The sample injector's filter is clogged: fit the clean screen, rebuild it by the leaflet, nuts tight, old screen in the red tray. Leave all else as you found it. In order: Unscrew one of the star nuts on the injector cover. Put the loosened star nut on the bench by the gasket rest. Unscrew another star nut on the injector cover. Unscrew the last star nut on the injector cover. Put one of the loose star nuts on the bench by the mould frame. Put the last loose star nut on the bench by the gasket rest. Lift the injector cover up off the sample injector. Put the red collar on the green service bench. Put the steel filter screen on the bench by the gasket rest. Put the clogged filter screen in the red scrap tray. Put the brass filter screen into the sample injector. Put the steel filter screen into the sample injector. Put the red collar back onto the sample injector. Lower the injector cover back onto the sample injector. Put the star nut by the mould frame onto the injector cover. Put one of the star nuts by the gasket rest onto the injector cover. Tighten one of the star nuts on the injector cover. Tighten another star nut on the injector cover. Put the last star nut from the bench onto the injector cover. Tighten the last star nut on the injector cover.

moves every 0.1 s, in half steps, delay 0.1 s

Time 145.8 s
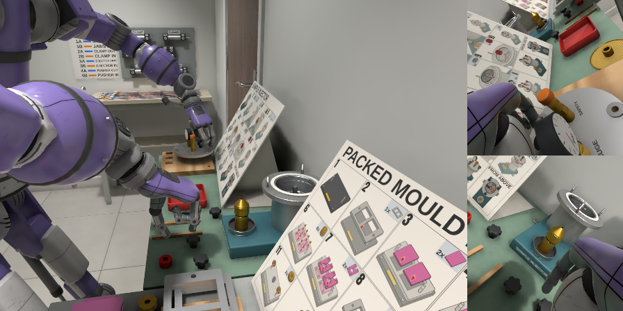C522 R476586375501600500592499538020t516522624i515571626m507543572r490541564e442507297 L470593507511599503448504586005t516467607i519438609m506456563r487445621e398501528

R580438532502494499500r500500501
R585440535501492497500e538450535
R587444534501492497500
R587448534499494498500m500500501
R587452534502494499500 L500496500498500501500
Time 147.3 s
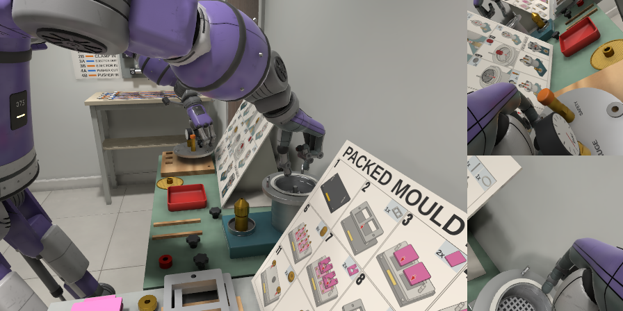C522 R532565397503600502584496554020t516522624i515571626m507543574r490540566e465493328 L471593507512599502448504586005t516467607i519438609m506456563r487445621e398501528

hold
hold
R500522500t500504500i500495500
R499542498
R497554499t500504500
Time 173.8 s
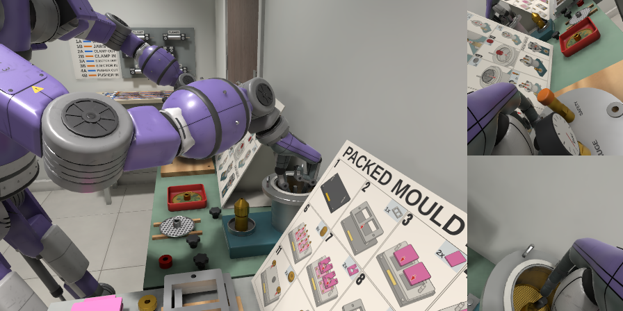C522 R532576397501600498598500518012t515528624i515567626m507543567r490541561e457531337 L471593507512599502448504586005t516467607i519438609m506456563r487445621e398501528

R446430503502500499500m500500502e497488469
R416462503m500500502r500500502e484508461
R397498504m500500502e471524462
R387528506500500500500m499500502e464538466
R391534506e462538472
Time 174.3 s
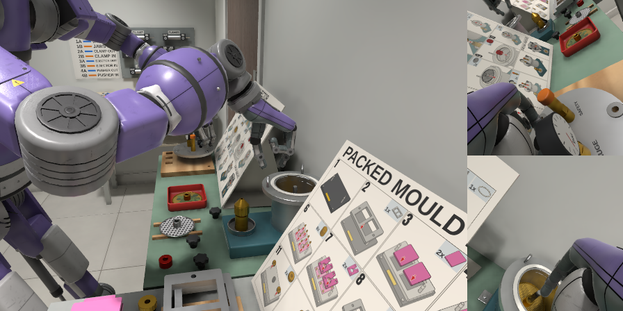C522 R516563398502600499598498518012t515527624i515567626m507543573r490540566e455530329 L470593507511599502448504586005t516467607i519438609m506456563r487445621e398501528

R391548506e459542475
R398548506502500499500e459540481
R398554506e456540484
R400558505e455540487
R401562505500500500500
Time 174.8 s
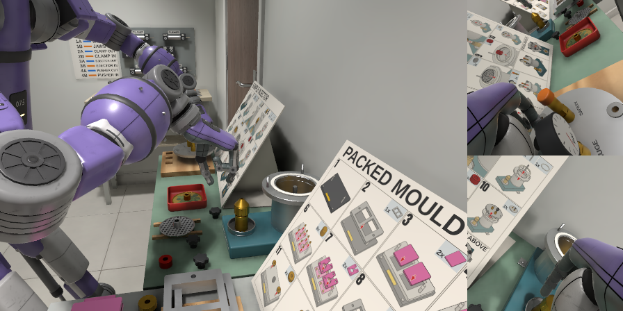C522 R489574399503600500598497517012t515527624i516567626m506543574r490540566e444540323 L470593507511599502448504586005t516467607i519438609m506456563r487445621e398501528

R406566505
R423562505502500499500
R444554504
R470534500
R489514500
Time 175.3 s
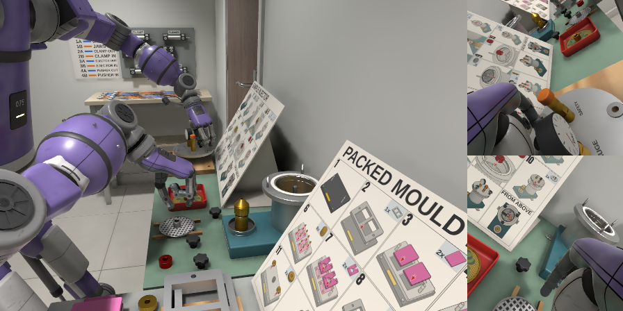C522 R468590401504600501598496517012t515527624i516567626m506543574r490540566e431550321 L470593507512599502448504586005t516467607i519438609m506456563r487445621e398501528

hold
hold
R500520500500498500500t500499500i499501499e500498496
R502542499500496500500
R501546497
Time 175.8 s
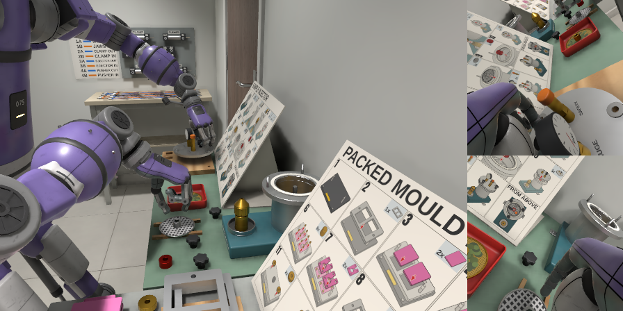C522 R467593401504600501598496518012t515527624i515567626m506543574r490540566e430550321 L470593507512599502448504586005t516467607i519438609m506456563r487445621e398501528

R499534498
R497518499
hold
hold
hold
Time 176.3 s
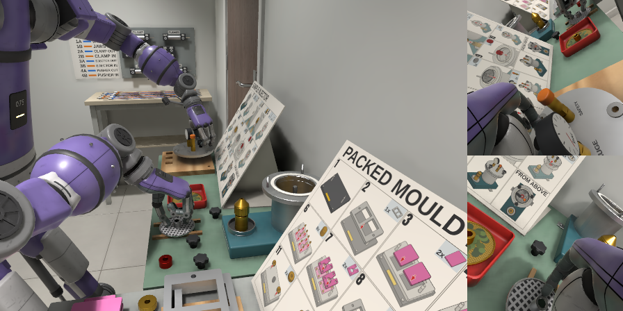C522 R467600401504600501598496519013t515527624i515567625m506543574r490540566e428552320 L470593507512599502448504586005t516467607i519438609m506456563r487445621e398501528

Rt500505500i500496500
hold
Rt500505500i500496500
Rt500505500i500496500
Rt500505500i500496500
Rt500505500i500496500
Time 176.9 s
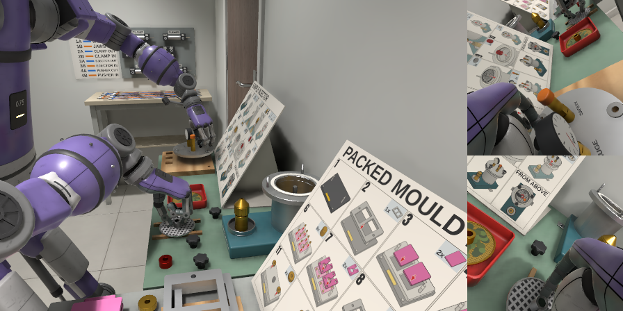C522 R467600401504600501598496519006t515532625i515563625m506543574r490540566e428552320 L470593507512599502448504586005t516467607i519438609m506456563r487445621e398501528

Rt500501500i500499500
Rt501506498i501494498m500500499r500500499
Rt501512496i502488496m501500497r500500497
Rt501515495i502486495
Rm500500497r500500497
Rm500500497r500500497
R500496500m500500497
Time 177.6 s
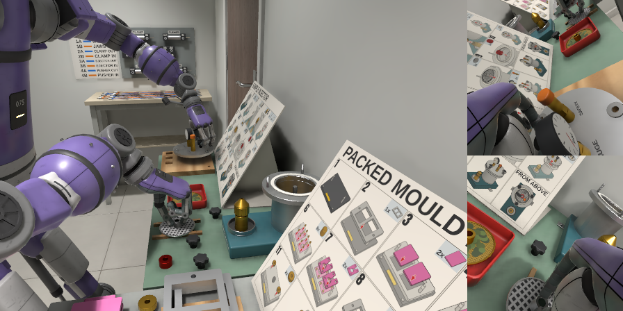C522 R467600401504600501598496519003t515534624i515561625m506543570r490540562e428552320 L470593507512599502448504586005t516467607i519438609m506456563r487445621e398501528

R500488500m500500497r500500497
R502472499
R504454499t502514495m500500497r500501497
R513434500e528482500
R530418500m500500497r500501498e540474504
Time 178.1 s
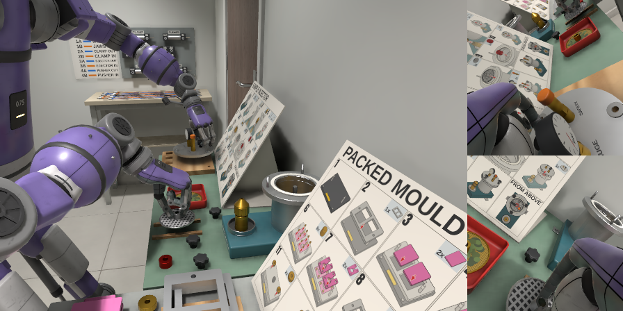C522 R467593401504600501598496519002t515535624i515561625m507544566r490541558e430551320 L471593507512599502448504586005t516467607i519438609m506456563r487445621e398501528

R551410498e548466508
R565418497e550464507
R578424497i502486496m500501499r500501499e550460509
R586434496e547460510
R592440496499502498500e543460512
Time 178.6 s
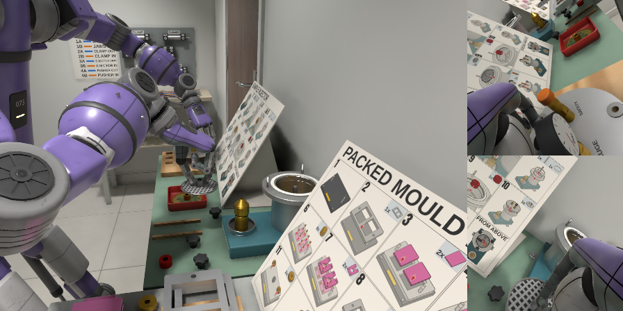C522 R483572400504600501598496519003t515535624i515561625m507544563r490542556e441542321 L470593507511599502448504586005t516467607i519438609m506456563r487445621e398501528

R598446494e541460513
R600452495
R604460493
R604470493
R609476494
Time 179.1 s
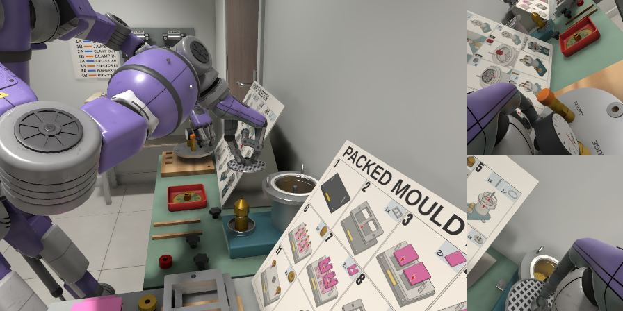C522 R509560398504600500598496518003t515535624i515561626m507544563r490543556e452532325 L470593507511599502448504586005t516467607i519438609m506456563r487445621e398501528

R602492494
R596514494e523480532
R571532495e513492525
R535544498e501506515
R508540499
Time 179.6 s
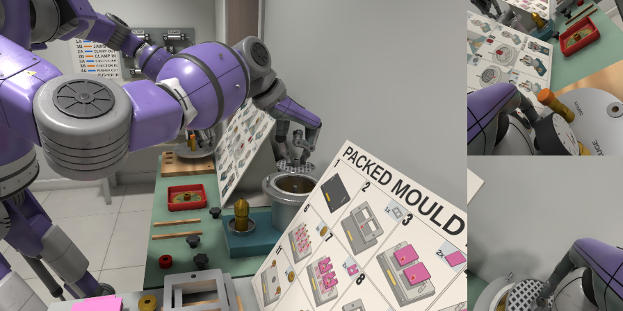C522 R532562397504600500598496518003t515535624i515561626m507544563r490543556e458526334 L471593507511599502448504586005t516467607i519438609m506456563r487445621e398501528

hold
hold
hold
R497502499500502500500
hold
hold
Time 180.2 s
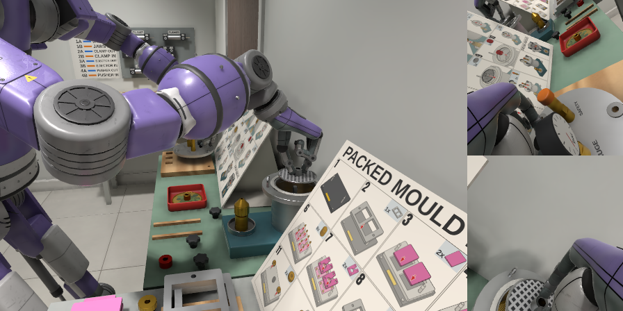C522 R532566397505600500598495518003t515535624i515561626m507544563r490543556e458528334 L471593507512599502448504586005t516467607i519438609m506456563r487445621e398501528

R499510498503500497500
R497518497505500496500
R496522495505500496500
R497518497504500494500
R497518499
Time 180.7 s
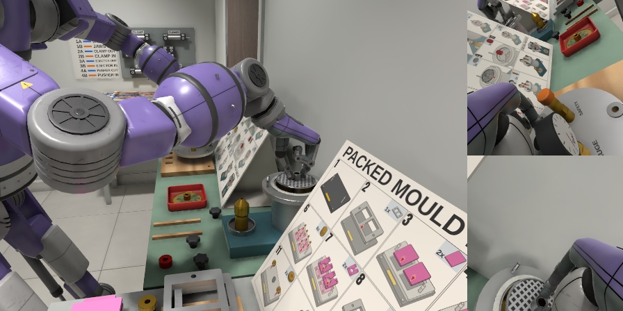C522 R532569397507600503598493517003t515535624i515561626m507544563r490543556e456530333 L471593507512599502448504586005t516467607i519438609m506456563r487445621e398501528

R498514501
R500512500
R500512500
hold
hold
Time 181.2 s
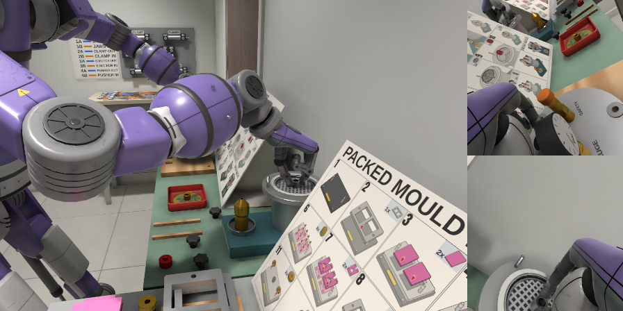C522 R531573396508600504598491517003t515535624i515561626m507544563r490543556e454532332 L471593507512599502448504586005t516467607i519438609m506456563r487445621e398501528

hold
R500516500
R500532500
R499538498
R499528498
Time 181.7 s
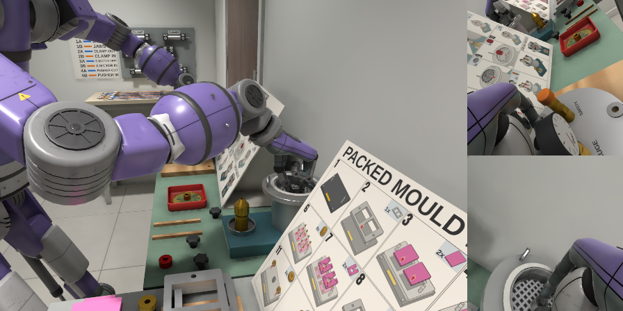C522 R531577397508600504598491517003t515535624i515561626m507544563r490543556e454534333 L470593507511599502448504586005t516467607i519438609m506456563r487445621e398501528

R497518499
Rt502513496i502485494m500501500r500501500
R500500500
hold
hold
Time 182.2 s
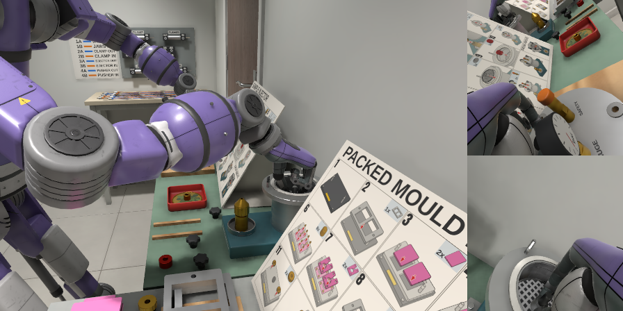C522 R531580396508600504598491517003t515534624i516560625m507545563r490543556e453535334 L470593507512599502448504586005t516467607i519438609m506456563r487445621e398501528

Rt502510497i502490497
Rt501503499i501496499
Rt500499500i500501500
Rt500499500
Rt500498500i500502500
R500498500t500498500i500502500
R500486500t500496500i500503500
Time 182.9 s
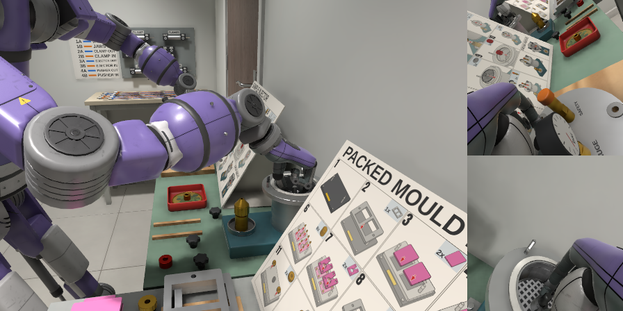C522 R531580396508600504598491517007t515532624i516563625m507545563r490544556e453535334 L470593507512599502448504586005t516467607i519438609m506456563r487445621e398501528

R500470500
R502450499t500497500m500500502r500499502
R497436497t500498500m500499506r500499505e514472486
R478428491501496502500r500499505
R453436483499494503500m499499507r500499505
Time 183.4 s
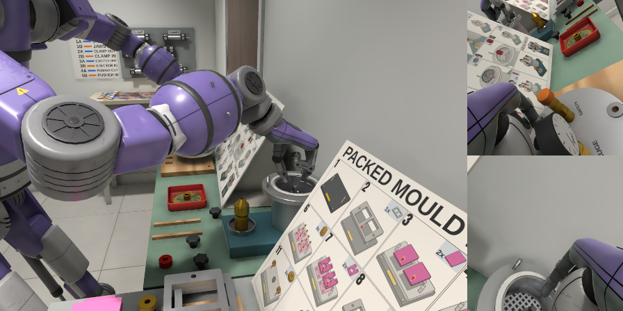C522 R531569396509600504598491517012t515528624i516566625m507544567r490542559e455532332 L471593507512599502448504586005t516467607i519438609m506456563r487445621e398501528

R429460471497494503500i499500500r500499504
R410488463498494505500m500499504r500498504
R403514461498492505500m500500502
R400526460498492505500m500500502r500499502
R403536461498494505500e444510435
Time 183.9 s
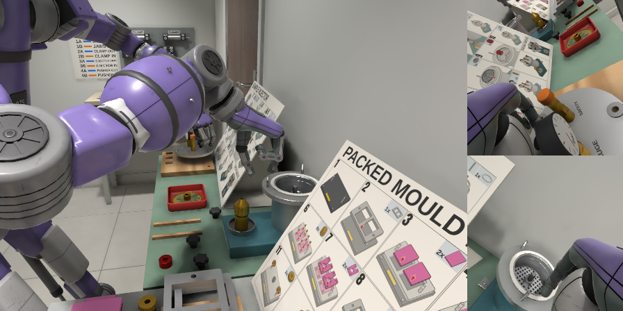C522 R510564388506600503597493524012t515528624i515566625m506543573r490540565e448531318 L471593507512599502448504586005t516467607i519438609m506456563r487445621e398501528

R406540465500494504500e444506440
R408546466500494504500e441506443
R406552465498494505500
R413552466497494503500
R413558466498494505500
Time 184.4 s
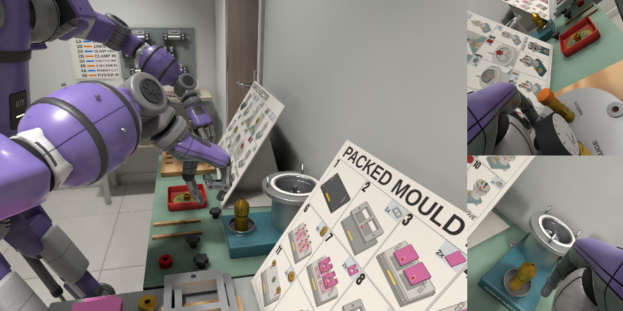C522 R486575379503600501596497529012t515527624i515566625m506543574r490540566e433534303 L470593507512599502448504586005t516467607i519438609m506456563r487445621e398501528

R420566468500494504500
R427570470499494503500
R445566478499494503500
R463560486499494503500
R483538494
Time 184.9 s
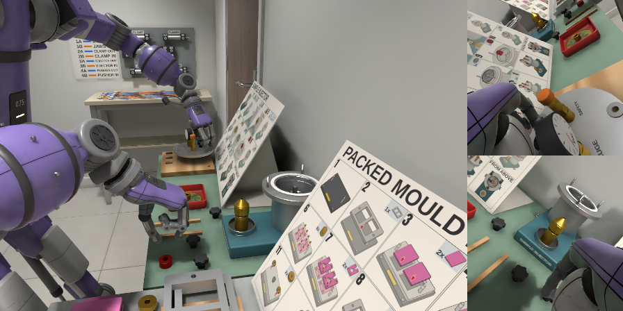C522 R468591372501600501594499534012t515527624i515566625m506543574r490540566e417535294 L470593507512599502448504586005t516467607i519438609m506456563r487445621e398501528

hold
hold
R500500500
R500504500t500497500i500503500
R499522498t500494500i500506500
R499540498e500508506
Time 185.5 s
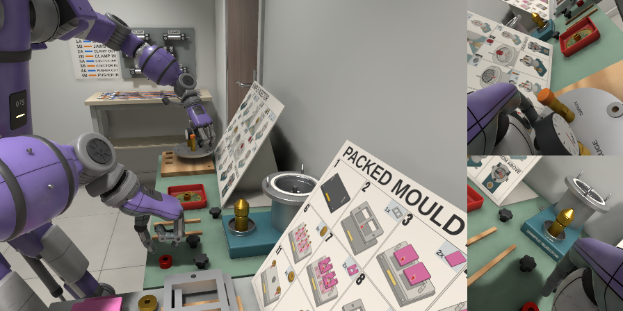C522 R466595372500600500594500535014t515526624i515568625m506543574r490540566e414535293 L470593507512599502448504586005t516467607i519438609m506456563r487445621e398501528

R499542498
R502532499
R500518500
R500508500
hold
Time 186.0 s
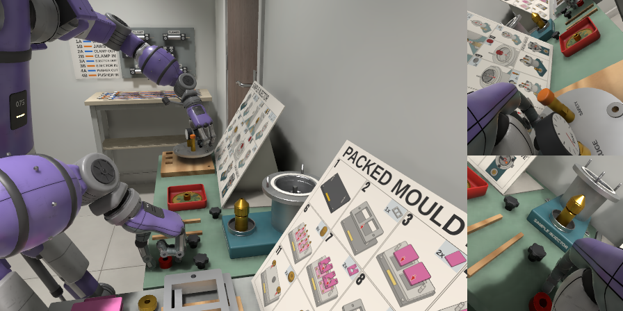C522 R466603372500600500594500535021t515522624i515572625m506543574r490540566e414538295 L471593507512599502448504586005t516467607i519438609m506456563r487445621e398501528

hold
Rt500505500i500495500
hold
Rt500505500
Rt500504500i500495500
Rt500504500i500495500
Rt500504500i500494500
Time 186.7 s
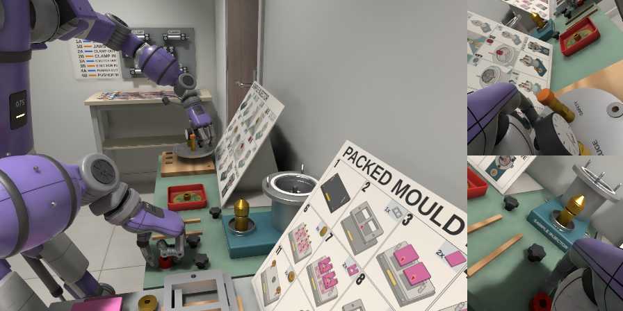C522 R466603372500600500594500535014t515527624i515568626m506543574r490540566e414538295 L470593507512599502448504586005t516467607i519438609m506456563r487445621e398501528

Rt500504500i500494500
Rt501502499i501495499
Rt501509498i502490497m500500498r500500498
Rt502515495i503484494m500500497r500500497
Rt501517494i502483494m500500497r500500497
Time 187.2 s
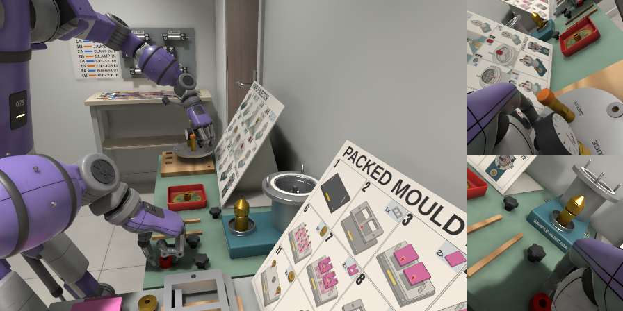C522 R466603372500600500594499535009t515529624i516564626m506543573r490540565e414538295 L470593507511599502448504586005t516467607i519438609m506456563r487445621e398501528

Rt501518494m500500497r500500497
R499496498m500500497r500500497
R499490498m500500497r500500497
R503472501t502517495i503484495m500500497r500500497
R508452504500502500500
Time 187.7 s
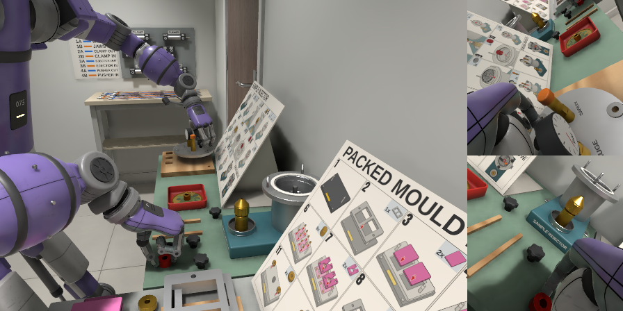C522 R466602371500600500594500535009t515530624i515563625m506544568r490540560e414537295 L471593507512599502448504586005t516467607i519438609m506456563r487445621e398501528

R525434510500504500500m500500497r500501497
R548426521500506500500
R571422529500506500500m500500497
R580426532498506501500m500501498r500501499
R585430533498506501500e576490544
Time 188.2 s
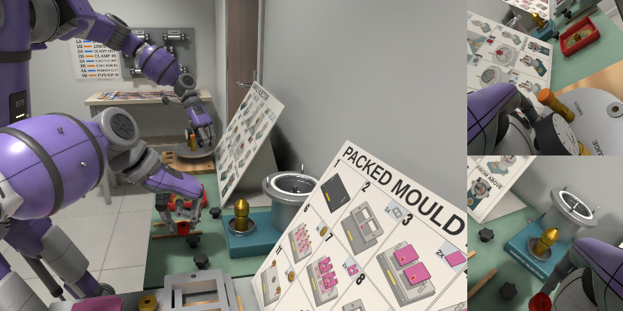C522 R478584376500600500595500531008t515530624i516563625m506544564r490541557e422536297 L470593507511599502448504586005t516467607i519438609m506456563r487445621e398501528

R590434535500506500500
R592438536500506500500t503517495m500501499r500501499
R590444537500504500500
R593446538502506499500
R597450539502506499500
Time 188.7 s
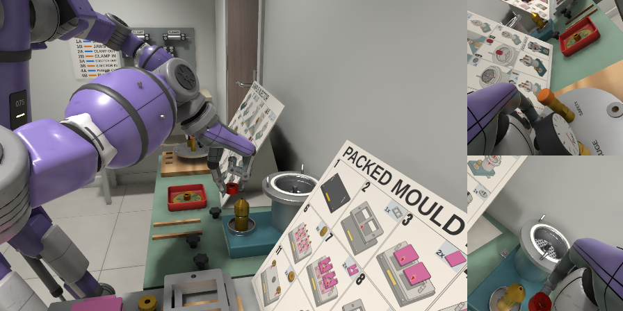C522 R501568385499600500597501526009t515530624i516563625m506545563r490543555e441533311 L471593507511599502448504586005t516467607i519438609m506456563r487445621e398501528

R600458540499506498500e562472569
R604468540499508498500e559468574
R597492537499508498500
R582524531501508497500
R555548522501506497500
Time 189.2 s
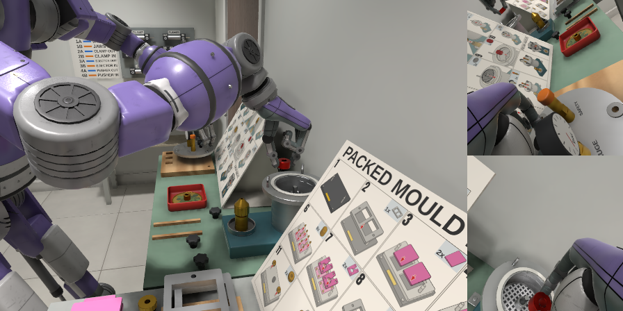C522 R527561395499600500598501520009t516530624i516563625m506545562r490543555e457526329 L471593507511599502448504586005t516467607i519438609m506456563r487445621e398501528

R527556509
R504546500
R499526496
R497506499499500498500
R500500500
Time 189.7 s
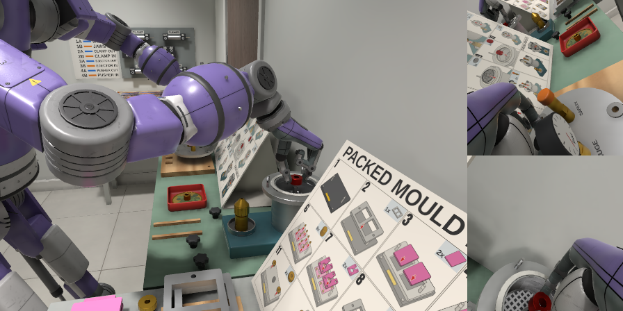C522 R532571397500600500598500518009t516530624i516563625m506545562r490543555e457529336 L471593507512599502448504586005t516467607i519438609m506456563r487445621e398501528

hold
R499502498
R497506499
R497508499
R499508498
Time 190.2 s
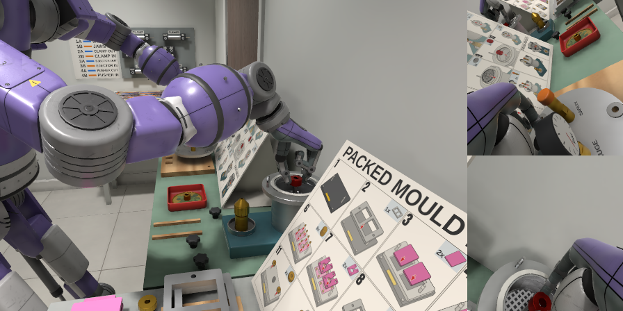C522 R532572397500600500598500518009t516530624i516563625m506545562r490543555e457530336 L471593507512599502448504586005t516467607i519438609m506456563r487445621e398501528

R499508498
R499510498
hold
hold
hold
